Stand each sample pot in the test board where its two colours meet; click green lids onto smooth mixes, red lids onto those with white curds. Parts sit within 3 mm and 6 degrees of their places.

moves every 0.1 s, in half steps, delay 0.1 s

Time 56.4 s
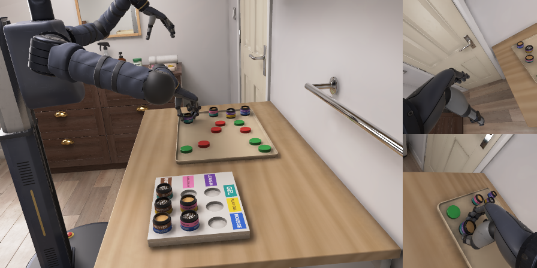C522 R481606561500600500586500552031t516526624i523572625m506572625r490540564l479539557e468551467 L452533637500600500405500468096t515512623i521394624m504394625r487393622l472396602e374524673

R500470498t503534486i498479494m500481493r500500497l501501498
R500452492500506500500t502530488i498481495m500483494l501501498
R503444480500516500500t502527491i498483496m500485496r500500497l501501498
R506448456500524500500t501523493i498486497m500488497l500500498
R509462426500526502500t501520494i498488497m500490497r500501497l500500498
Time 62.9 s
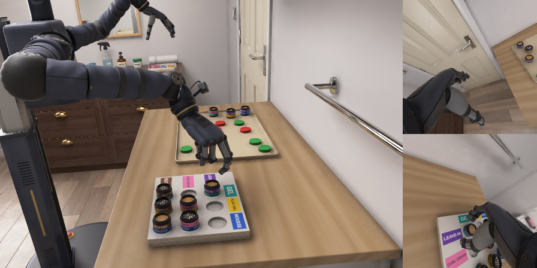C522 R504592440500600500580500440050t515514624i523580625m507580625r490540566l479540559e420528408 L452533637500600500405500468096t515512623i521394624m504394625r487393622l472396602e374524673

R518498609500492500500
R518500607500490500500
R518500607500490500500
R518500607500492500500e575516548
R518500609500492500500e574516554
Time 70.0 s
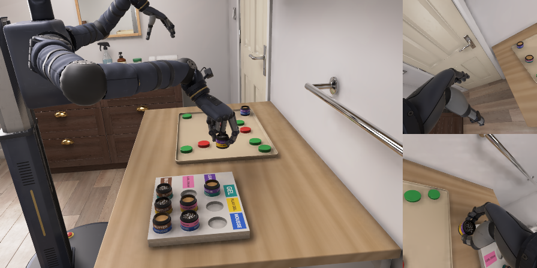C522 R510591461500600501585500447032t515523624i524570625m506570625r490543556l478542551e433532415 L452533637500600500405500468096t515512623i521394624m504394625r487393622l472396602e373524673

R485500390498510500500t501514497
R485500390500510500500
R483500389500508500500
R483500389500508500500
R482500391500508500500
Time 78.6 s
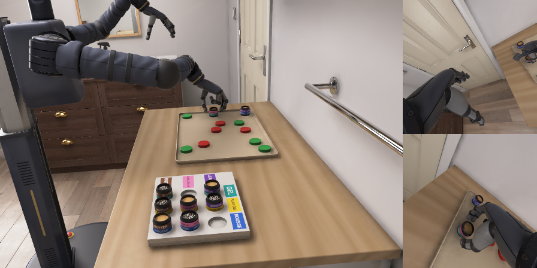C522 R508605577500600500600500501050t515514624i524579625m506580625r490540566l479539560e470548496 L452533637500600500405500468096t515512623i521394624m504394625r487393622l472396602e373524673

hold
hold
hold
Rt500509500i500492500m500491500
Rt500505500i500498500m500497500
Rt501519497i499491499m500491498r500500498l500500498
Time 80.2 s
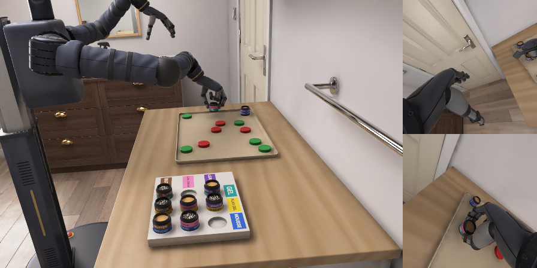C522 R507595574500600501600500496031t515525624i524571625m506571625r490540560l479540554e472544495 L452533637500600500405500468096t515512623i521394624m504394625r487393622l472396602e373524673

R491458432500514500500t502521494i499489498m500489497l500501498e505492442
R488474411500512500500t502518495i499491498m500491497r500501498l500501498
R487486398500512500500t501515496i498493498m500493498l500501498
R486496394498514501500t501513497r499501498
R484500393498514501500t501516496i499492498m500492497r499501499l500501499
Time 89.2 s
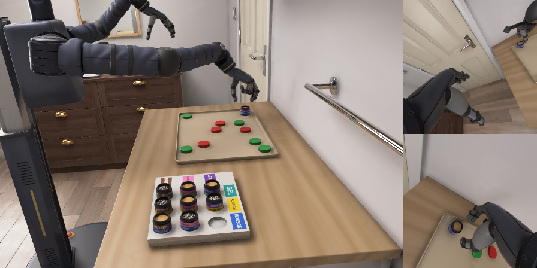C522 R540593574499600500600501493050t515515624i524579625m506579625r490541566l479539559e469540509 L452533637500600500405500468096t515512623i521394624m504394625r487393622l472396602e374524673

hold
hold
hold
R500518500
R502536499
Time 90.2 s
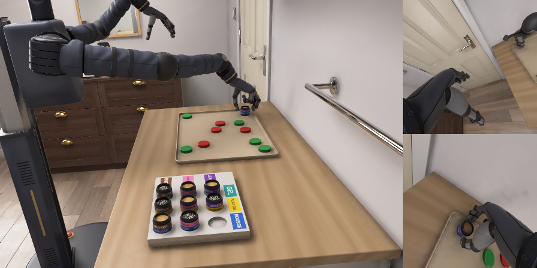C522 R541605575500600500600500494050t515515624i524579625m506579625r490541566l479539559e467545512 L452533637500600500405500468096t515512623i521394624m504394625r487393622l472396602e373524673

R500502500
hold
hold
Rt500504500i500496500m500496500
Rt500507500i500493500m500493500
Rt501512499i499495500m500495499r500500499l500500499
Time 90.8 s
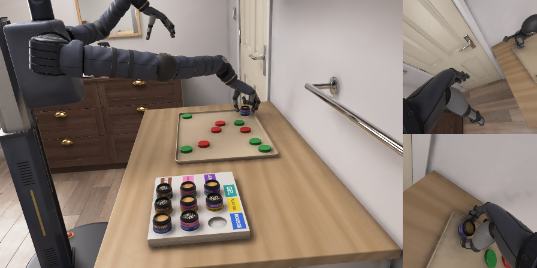C522 R541605575500600500600500494043t515518624i524576625m506575625r490541566l479539559e467546512 L452533637500600500405500468096t515512623i521394624m504394625r487393622l472396602e373524673

Rt500502500i500498500m500498500r500499500l500501500
Rt500503500i500496500m500496500
Rt499497500l500500501
Rt499500500i500498500m500498500
Rt501519496i499493499m500493498r500501498l500500499
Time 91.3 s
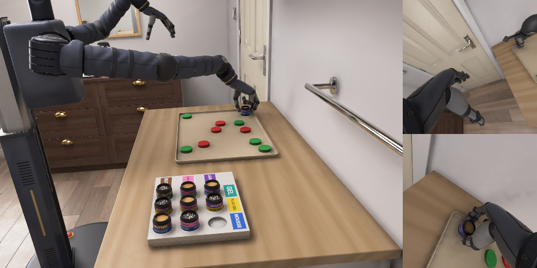C522 R541605575500600500600500494036t515520624i524571625m506571625r490540566l478539560e467546512 L452533637500600500405500468096t515512623i521394624m504394625r487393622l472396602e373524673

Rt504537488i498486496m500486495r500500497l501500497
Rt505543481i498480494m499481492r500500497
R500496500t504537484i498481494m499482492r500500497l501501497
R500480500t504534487m499481493r500500497
R499460498t503529490i498484496m500484495r500500497l500500498
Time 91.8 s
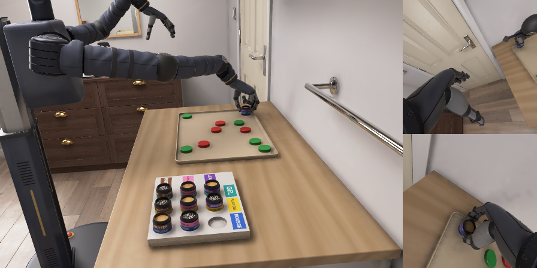C522 R541602575500600500600500494031t515525624i524571625m505570625r490540561l479540555e468545512 L452533637500600500405500468096t515512623i521394624m504394625r487393622l472396602e373524673

R495446486500504500500t502523493i498487497m500487496r500500497l500500498
R493444470502508500500t501517495i499490498m501491497l500500498
R489454442502510500500t501513497i499493499m500493498r500501497l500501498
R485466416500510500500t501509498i499494499m500495498l500501498
R481482399500510502500l500501498e511500392
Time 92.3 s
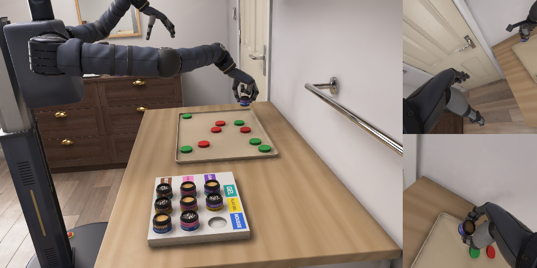C522 R538590561501600501599499487032t515523624i524571626m506571625r490541557l478541552e472539496 L452533637500600500405500468096t515512623i521394624m504394625r487393622l472396602e373524673

R476494392500512502500t501512497m500494498r499501499e503508392
R477500390500512502500t501518496i499491498m500492498l500501499
R477500390500510502500t502522494i499489497m500489497r500502499
R477502390500510502500t502523493i499488497
R477502390500510502500
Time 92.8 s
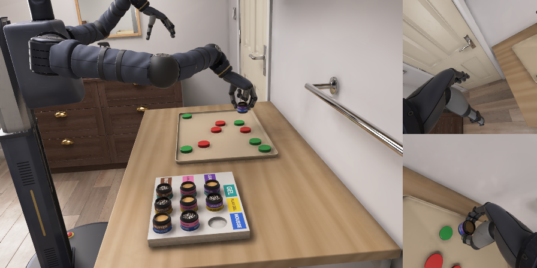C522 R533590534501600501597499478031t516524624i524570625m506570625r490542556l478542551e471540467 L452533637500600500405500468096t515512623i521394624m504394625r487393622l472396602e373524673

R477502390500510502500t501522494
R477502390500510502500
R476500392500510500500t501520495i498490498m500490497
R478500392500510500500t502518495i498491498m500491497
R478500392500512502500t501517496m500492497
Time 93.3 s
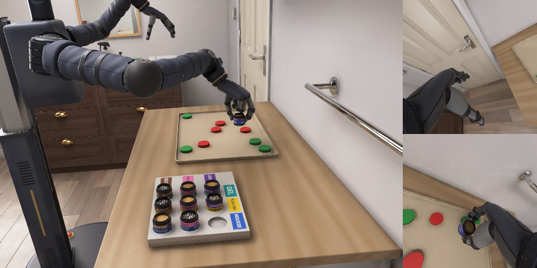C522 R527590504501600501595499468032t515524624i524571625m506570625r490543556l478542551e460539442 L452533637500600500405500468096t515512623i521394624m504394625r487393622l472396602e373524673

R476500392500512502500t501516496i499492498
R476500392500510500500
R478500392500510500500t501517496
R478500392498510501500
R476500392498510501500t502519495i499491498m500491497
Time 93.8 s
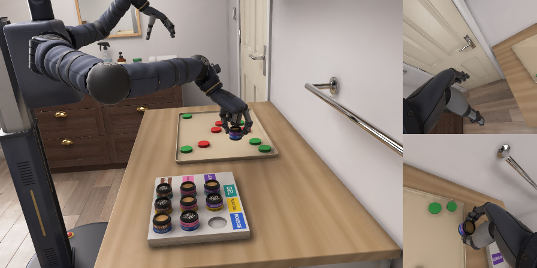C522 R521590475501600500591500459032t515524624i524571625m506570625r490543556l478542551e444535423 L452533637500600500405500468096t515512623i521394624m504394625r487393622l472396602e373524673

R476500392500510502500
R476500392500510500500
R478500392500510500500
R478500392500510500500
R476500392500512500500
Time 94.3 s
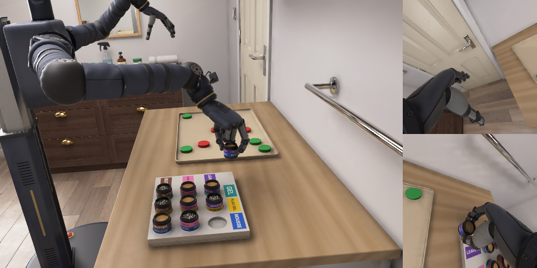C522 R514591445500600500587500450032t516524624i524571625m506570625r490543556l478542551e427530411 L452533637500600500405500468096t515512623i521394624m504394625r487393622l472396602e373524673

R477500390500512500500
R477500390500510500500
R476500392500510500500
R478500392500510500500
R478502392500510500500e462492489
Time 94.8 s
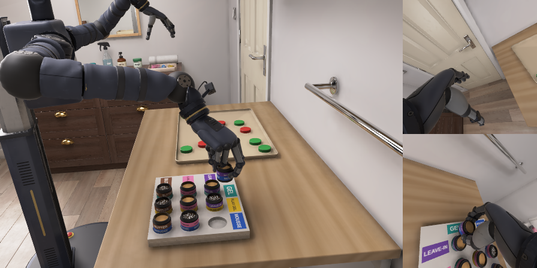C522 R508591415500600501581500442032t516524624i524571625m506570625r490543556l478542551e412524406 L452533637500600500405500468096t515512623i521394624m504394625r487393622l472396602e373524673

R477504396498512500500
R480508403498512500500
R484514426500510500500
R490518456500510500500
R494512480
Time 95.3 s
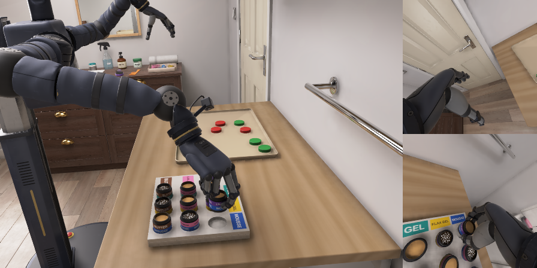C522 R504594392500600501575500434032t516524624i524571625m506570625r490543556l478542551e407523405 L452533637500600500405500468096t515512623i521394624m504394625r487393622l472396602e373524673

hold
hold
hold
hold
R500514502
R498528501
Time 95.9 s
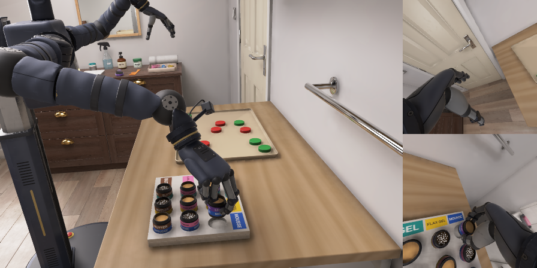C522 R503596392500600500575500434032t516524624i524571625m506570625r490543556l478542551e407523405 L452533637500600500405500468096t515512623i521394624m504394625r487393622l472396602e373524673

R498532501
R498526501
R500520502
R500514500
R500512500
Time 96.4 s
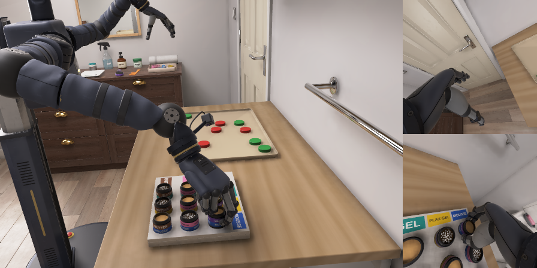C522 R503602393500600500575500434032t516524624i524571625m506570625r490543556l478542551e409524405 L452533637500600500405500468096t515512623i521394624m504394625r487393622l472396602e373524673

R500510500
R500506500
Rt502520495i498490498
hold
Rt502521494
Rt501516496i499492498m500493498
Rt500505499i500497499m500497499
R498504500t500499500i500501500m500501500
Rt500498500i500502500m500502500
Rt500497500i500503500m500503500
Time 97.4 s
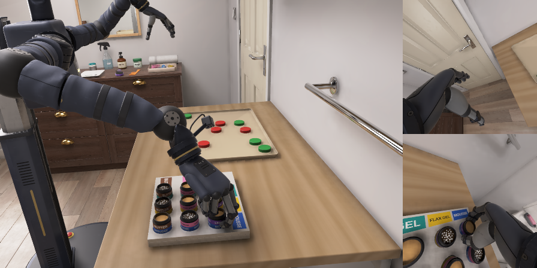C522 R503603393500600500575500434035t516522624i524572625m506572625r490543556l478542551e410524405 L452533637500600500405500468096t515512623i521394624m504394625r487393622l472396602e373524673

R500502500t500496500i500504500m500504500
Rt500493500i500506500m500506500r500500503l501498502
R500498500m500505500r500499504l500499503
Rr500498507l500498506
Rr499499504l500499504
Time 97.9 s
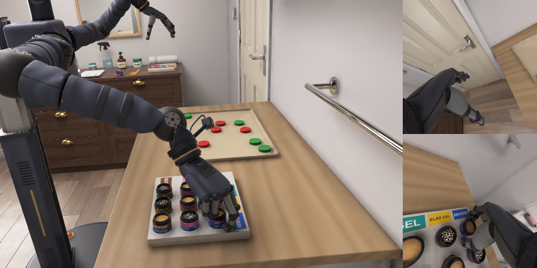C522 R503603393500600500575500434049t515515624i524579625m506579625r490541561l478540554e410524405 L452533637500600500405500468096t515512623i521394624m504394625r487393622l472396602e373524673

Rr499501503
R500498500r500500502l500500502
R500494500r500500502
R500480500
R500464502r500499501l501500501
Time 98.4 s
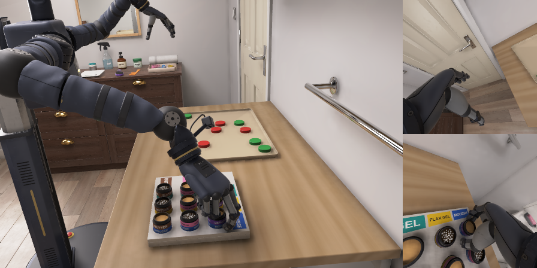C522 R503602393500600500575500434050t515514624i524579625m506579625r490541564l478540558e409524405 L452533637500600500405500468096t515512623i521394624m504394625r487393622l472396602e374524673

R499458512500496500500r500499501
R497462530500492500500
R496472561500490500500r500500501
R495480589500490500500e494502499
R496490606500490500500e504506501
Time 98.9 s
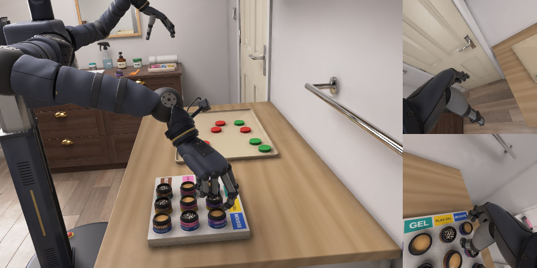C522 R502593405500600500579500439050t515514624i524579625m506579625r490540566l479540559e406523405 L452533637500600500405500468096t515512623i521394624m504394625r487393622l472396602e374524673

R495496610500488500500e512510501
R493500609500488500500
R495500610502490500500
R492502611501490502500
R494500612500488500500
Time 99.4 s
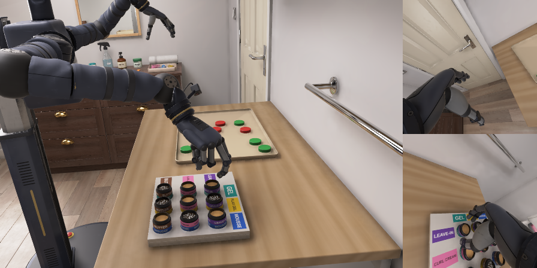C522 R501592432500600500584500446050t515514624i524579625m506579625r490540566l479540559e412525406 L452533637500600500405500468096t515512623i521394624m504394625r487393622l472396602e373524673

R494500612500488500500
R495500610502490500500
R495500610501490502500
R495500610500490502500
R494500612500488500500
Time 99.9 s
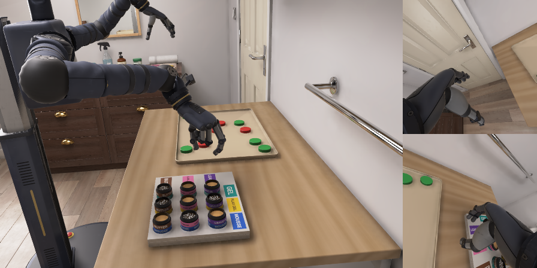C522 R499592462500600500589500455050t515514624i524579625m506579625r490540566l479540559e428531412 L452533637500600500405500468096t515512623i521394624m504394625r487393622l472396602e373524673

R492500611500488500500
R493502609500490500500e576520551
R495506608500490500500e577520559
R496516598500490500500
R495530583500490500500
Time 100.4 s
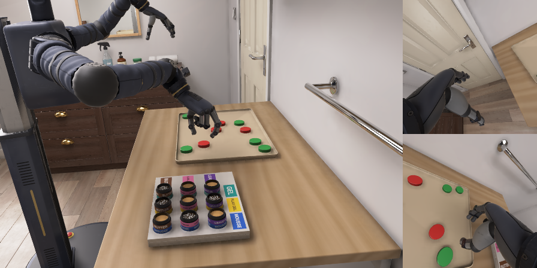C522 R497593492500600500593500464050t515514624i524579625m506579625r490540566l479540559e448538426 L452533637500600500405500468096t515512623i521394624m504394625r487393622l472396602e374524673

R497536555500488500500
R497536528502490500500
R498522508502494500500
hold
hold
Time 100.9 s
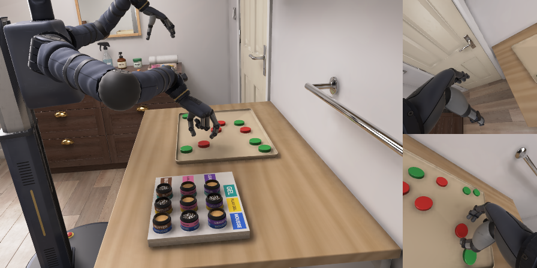C522 R497601502500600500596500472050t515514624i524579625m506579625r490540566l479540559e452542431 L452533637500600500405500468096t515512623i521394624m504394625r487393622l472396602e374524673

hold
R500516500
R500532500
R500536500
R500532500
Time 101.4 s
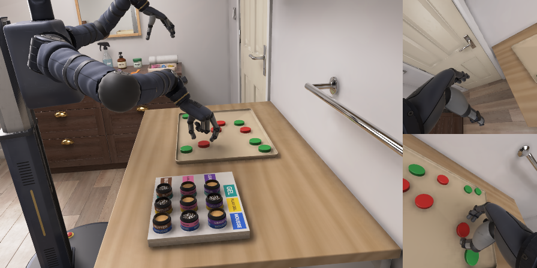C522 R497605502500600500596500472050t515514624i524579625m506579625r490540566l479540559e452544432 L452533637500600500405500468096t515512623i521394624m504394625r487393622l472396602e373524673

R500522500
R500514500
hold
hold
hold
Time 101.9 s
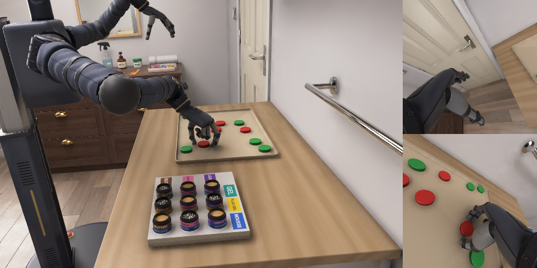C522 R497608502500600501596500471050t515514624i524579625m506579625r490540566l479540559e452545432 L452533637500600500405500468096t515512623i521394624m504394625r487393622l472396602e373524673

R498506500t500504500i500496500m500497500
R498502500t500511500i500495500m500491500
Rt500510500
R500498498t500505500i500495500m500496500
R501482496t500505500i500496500m500498500
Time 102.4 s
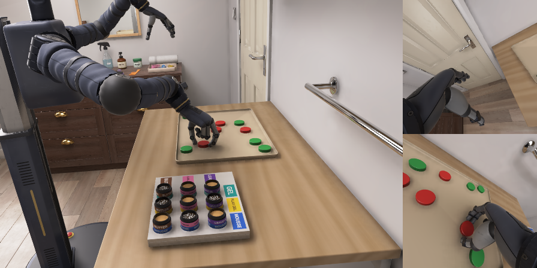C522 R496608502500600500596500472037t515520624i524574625m506571625r490540566l479540559e451545432 L452533637500600500405500468096t515512623i521394624m504394625r487393622l472396602e373524673

R501462496500504500500t500499500i500496500m500501500
R499442485500508500500t501516497i499494499m500492498r500500499
R497432470498508500500t503533489i498486496m499485494r500500497l500500498
R494438447498510500500t505543482i498480494m499480492
R493456424500510500500t504538485i498481495m499482493r500500497l501500497
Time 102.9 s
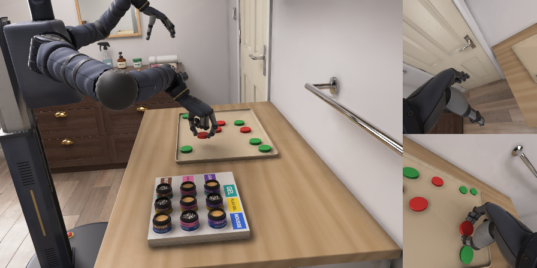C522 R496594496500600500594500465032t516524624i524571625m505570624r490540564l479540557e448539427 L452533637500600500405500468096t515512623i521394624m504394625r487393622l472396602e374524673

R493474406502510500500t503536486m500481493r500500497
R492488395500510500500t502531489i497483495m500483494l501501498
R492496393500510500500t501525493i498487497m501487496r500500497l500500498
R492500393500510500500t501518495i498490498m501490497l500500498
R492500393500510500500t500514497i499493499m501492498r500501497l500500498
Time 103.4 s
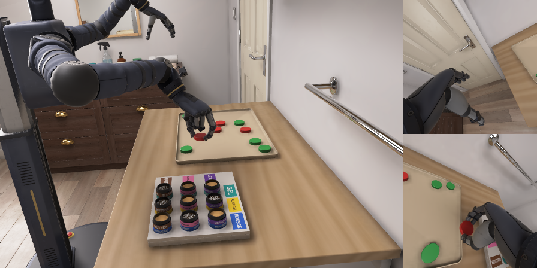C522 R494590471500600500591500458032t515523624i524571625m506570625r490540560l479540554e427530411 L452533637500600500405500468096t515512623i521394624m504394625r487393622l472396602e374524673

R490500393500510500500t500510498i499495499m500494499r500501497l500501498
R490500393500512500500t500509498l500501498
R490500393498512500500t500511498i499494499r500501498e429480479
R492500393498510500500t501515497i499493499m500492498l500501499e435482487
R492500393500510500500t501518496i499491498m500491497r499502499e439480490
